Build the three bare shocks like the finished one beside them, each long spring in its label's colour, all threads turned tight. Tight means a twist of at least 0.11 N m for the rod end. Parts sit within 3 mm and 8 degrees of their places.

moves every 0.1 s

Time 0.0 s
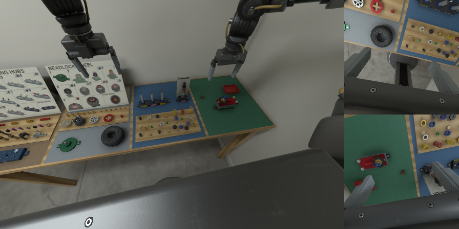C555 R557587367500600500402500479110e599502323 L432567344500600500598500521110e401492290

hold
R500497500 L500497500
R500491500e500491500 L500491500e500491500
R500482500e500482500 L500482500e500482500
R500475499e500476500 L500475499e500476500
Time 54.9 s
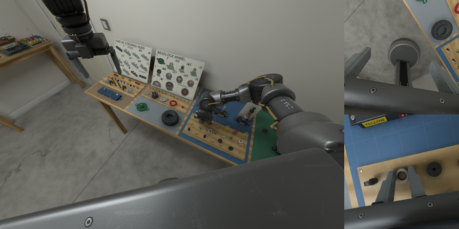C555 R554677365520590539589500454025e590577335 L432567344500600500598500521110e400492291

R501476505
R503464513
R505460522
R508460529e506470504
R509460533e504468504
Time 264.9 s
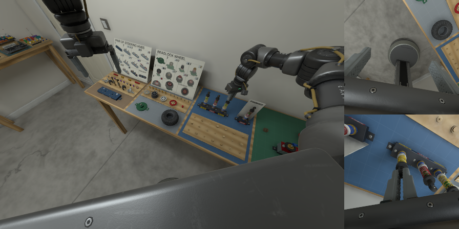C555 R593641381500600500402500483007e613549329 L432566344500600500598500521110e400492291

hold
hold
hold
R498499501501514500500
R498499501501525500500
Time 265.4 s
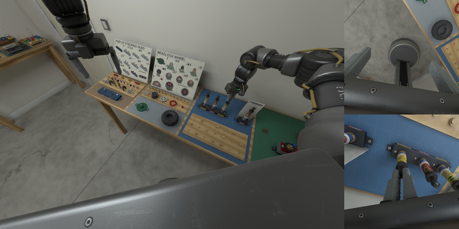C555 R593642381500600499400500491007e613550329 L432567344500600500598500521110e400492291

R498499501500520501500
hold
hold
hold
R498499501501514500500e501498500
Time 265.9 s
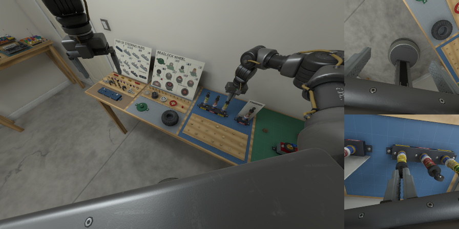C555 R593642381500600499401500514007e613551329 L432567344500600500598500521110e400492291

R498499501501525500500
R498499501501520500500
hold
R498499501500502500500
hold
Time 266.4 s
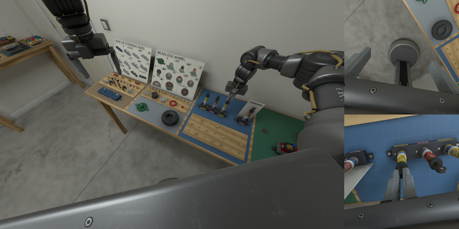C555 R593642381500600500407500537007e613552329 L432567344500600500598500521110e400492291

hold
R498499501500513501500
R498499501501524501500
R498499501501520500500
hold
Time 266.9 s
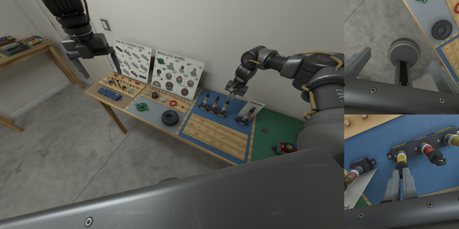C555 R593642381500600500418500557007e613553329 L432567344500600500598500521110e400492291

R498499501500502500500
hold
hold
R498499501500514501500
R498499501500525501500
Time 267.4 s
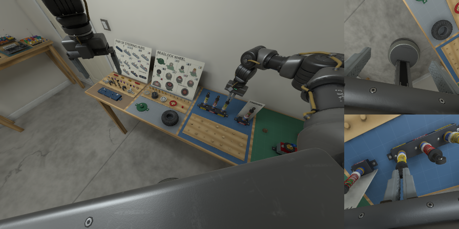C555 R593642381500600499422501563007e613553329 L432567344500600500598500521110e400492291

R498499501501521500500
hold
hold
hold
R498499501500501501517
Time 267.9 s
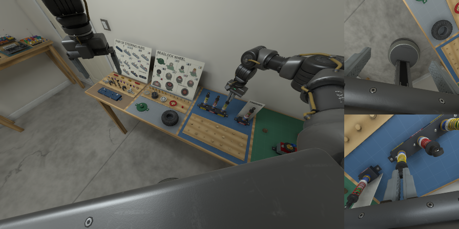C555 R593642381500600500435500576007e613554328 L432567344500600500598500521110e400492291

hold
hold
hold
R501500499500489500500
R501500499500468500500e499493502
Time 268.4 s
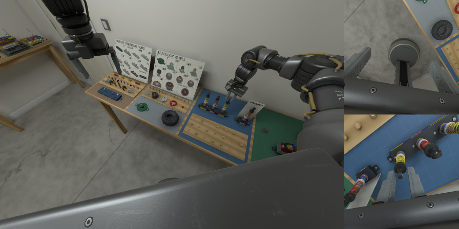C555 R593642381500600500427500568024e614554328 L432567344500600500598500521110e400492291

R500500499500451500500
R499499500501446500500
R499500500500445500500
R501499500500445500500e498490502
R500500500500444500500
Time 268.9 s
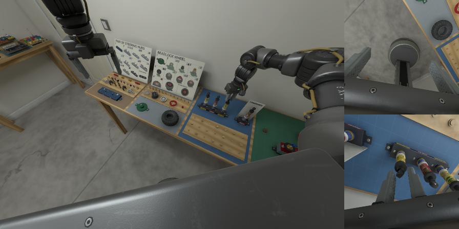C555 R593642381500600500402500479024e613550329 L432567344500600500598500521110e400492291

R500500500500445500500
R500500500500444500500
R500499500501445500500e499488501
R500499499500445500500
R500499500500445500500e499496501
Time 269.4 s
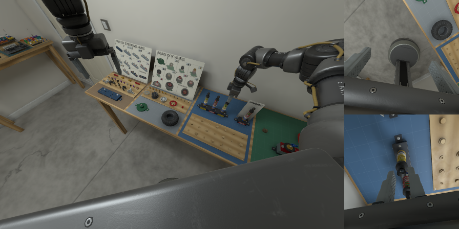C555 R593642381500600499464499407024e611545330 L432568344500600500598500521110e400492291

R500500500500445500500
R500500500501445500500e501499499
R500500500501445500500
R500500499500446500500e500501500
R500499500500457500500
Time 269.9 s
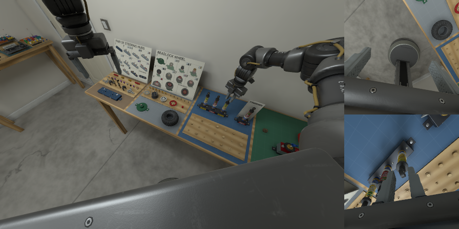C555 R592642381500600500556500417024e611544330 L432567344500600500598500521110e400492291

R500500500500478500500
hold
hold
R500500500500500500500
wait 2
R500499499500500500476
hold
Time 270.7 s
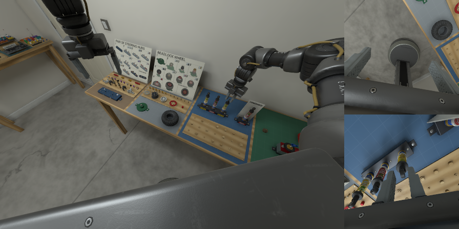C555 R593642381500600500565500424024e611545330 L432568344500600500598500521110e400492291

R500500500
hold
hold
hold
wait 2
R499500501501503500500
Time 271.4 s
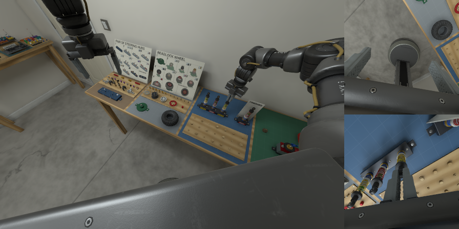C555 R593642381500600499565500424007e611545330 L432568344500600500598500521110e400492291

R499500501501509500500
R499500501500511500500
R499500501500507500500
hold
hold
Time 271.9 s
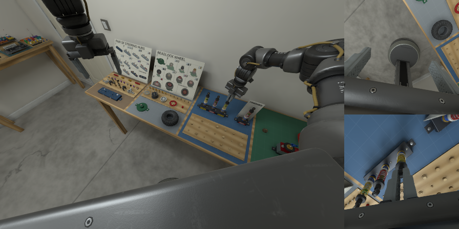C555 R593642381500600500558500418008e611545330 L432568344500600500598500521110e400492291

R499500501501523500500
R499500501501545500500
R499500501500557500500
R499500501500555501500
R499500501500536500500
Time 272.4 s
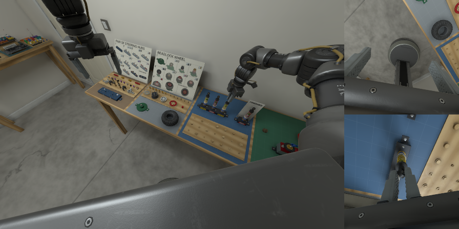C555 R593642381500600500494500400015e613549329 L432568344500600500598500521110e400492291

R499500501500515500500
hold
hold
R499500501501501500535
hold
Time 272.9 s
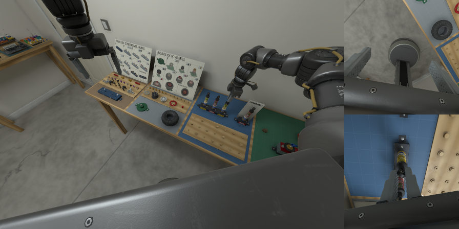C555 R593642381501600500482500402015e613549329 L432568344500600500598500521110e400492291

hold
hold
hold
hold
R500498499
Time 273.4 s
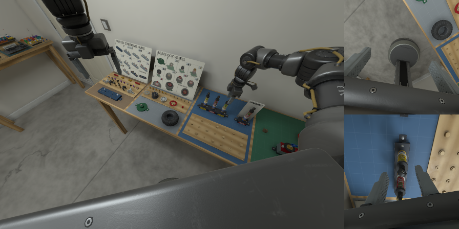C555 R593642381501600500481500402050e613549329 L432568344500600500598500521110e400492291

R500487499
R498475500500499500500
R491470499500493500500e498477500
R482472497499487500500e494473502
R475476496499484500500
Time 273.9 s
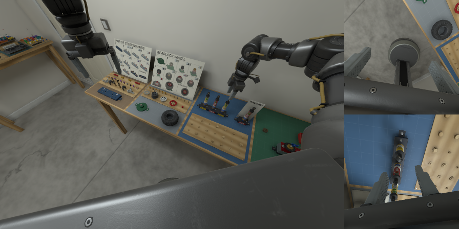C555 R588630381500600500493500400050e612541329 L432567344500600500598500521110e400492291

R470481496500483500500
R469484496500482500500
R470485496500483500500
R473487496500485500500e487484505
R479490497500489500500e488484504
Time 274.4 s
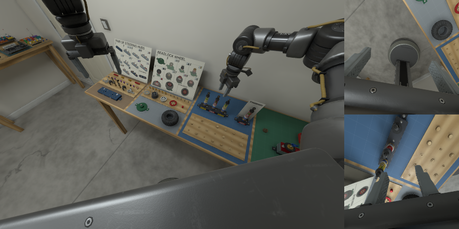C555 R573622379501600501522501402050e607534331 L432567344500600500598500521110e400492291

R488493498499493500500e491489503
hold
R500500500
hold
hold
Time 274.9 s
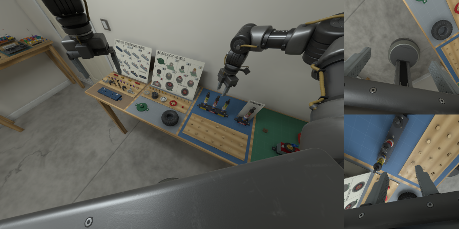C555 R571621378501600500526499403050e605531332 L432567344500600500598500521110e400492291

hold
hold
hold
hold
hold
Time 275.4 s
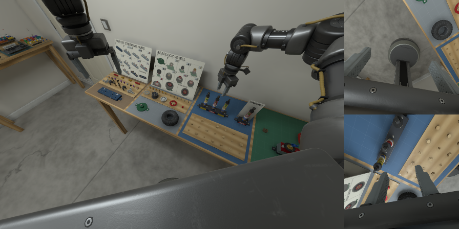C555 R571621378501600500526499403050e605531332 L432567344500600500598500521110e400492291

hold
hold
hold
hold
hold
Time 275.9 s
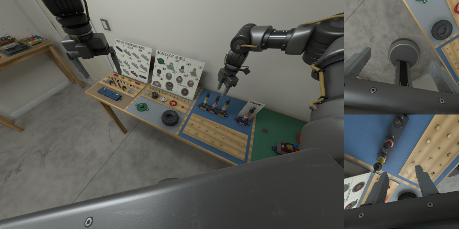C555 R571621378501600500526499403050e605531332 L432567344500600500598500521110e400492291

done
